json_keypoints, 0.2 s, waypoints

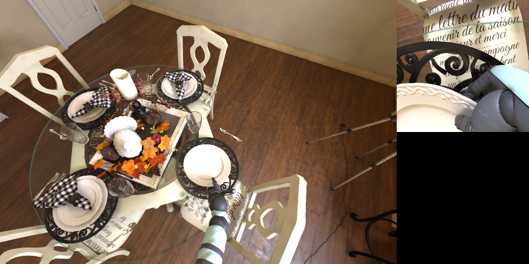R 472 -41 54, 87 27 -41, -37 -17 -91, 0, tips 15 46 121, 22 59 125, 5 60 125, -12 57 122, -30 56 109. Base. Head 9 62. Camera 264 10 979, 47 7 -88, 15 -99 0
{"arm": {"points": [367.7, -73.3, 103.0, 476.0, -39.3, 63.0, 468.6, -42.8, 44.8], "thumb": [15.3, 45.8, 120.5], "index": [21.5, 59.2, 124.8], "middle": [5.0, 59.6, 125.3], "ring": [-11.6, 57.0, 122.3], "little": [-29.9, 55.9, 109.0]}, "base": [0.0, 0.0, 0.000], "head": [0.152, 1.080]}

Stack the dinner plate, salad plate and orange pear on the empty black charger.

{"arm": {"points": [370.4, -72.1, 102.1, 477.2, -39.3, 57.2, 468.9, -42.8, 39.3], "thumb": [23.0, 78.5, 99.9], "index": [19.5, 39.2, 116.8], "middle": [5.0, 41.3, 116.4], "ring": [-11.6, 51.0, 119.3], "little": [-30.0, 54.3, 109.0]}, "base": [0.0, -0.1, 0.000], "head": [0.154, 1.079]}
